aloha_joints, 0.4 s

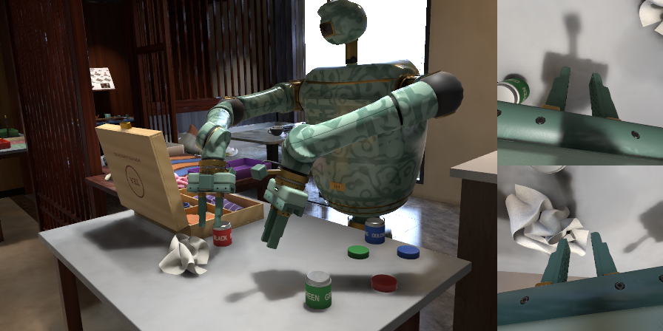R joints 94 4 -98 54 -114 71 -3, 651 13 94, 27 22 -94, -58 82 2, 29. L joints 106 38 -114 85 -110 59 -166, 630 211 101, 36 -14 -92, -37 -93 -1, 27. Torso joints 289. Base. Camera 1170 835 437, -61 -77 -21, -78 63 -5
[1.851, 0.658, -1.994, 1.487, -1.928, 1.026, -2.906, 0.24, 1.646, 0.070, -1.702, 0.947, -1.987, 1.241, -0.046, 0.27, 0.289, 0.000, 0.000, 0.000]

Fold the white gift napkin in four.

[1.849, 0.662, -1.994, 1.484, -1.923, 1.023, -2.919, 0.24, 1.631, 0.047, -1.695, 0.895, -1.979, 1.218, -0.085, 0.27, 0.289, 0.000, 0.000, 0.000]
